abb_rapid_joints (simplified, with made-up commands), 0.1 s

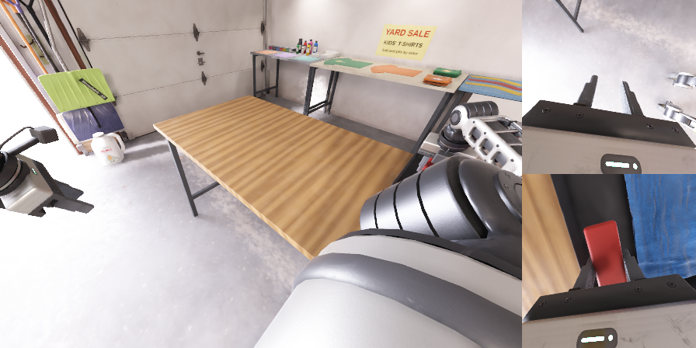R joints 117 134 -97 77 58 -84 -143, 16 -765 91, -3 -30 -95, -100 7 0, 45. L joints 91 15 -92 68 95 -64 -38, 578 -15 160, 22 -38 -90, -98 -4 -22, 40. Torso joints 390. Base. Head -48 40. Camera 97 -64 473, 51 -57 -64, -74 -67 0
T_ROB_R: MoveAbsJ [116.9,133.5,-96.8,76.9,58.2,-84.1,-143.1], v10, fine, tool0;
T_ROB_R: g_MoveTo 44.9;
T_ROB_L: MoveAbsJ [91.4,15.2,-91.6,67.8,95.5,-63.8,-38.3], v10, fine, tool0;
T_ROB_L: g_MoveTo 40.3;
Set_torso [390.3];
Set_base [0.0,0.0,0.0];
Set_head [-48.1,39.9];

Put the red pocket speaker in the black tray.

T_ROB_R: MoveAbsJ [117.9,133.9,-98.8,76.2,57.8,-82.3,-143.2], v80, fine, tool0;
T_ROB_R: g_MoveTo 39.7;
T_ROB_L: g_MoveTo 40.1;
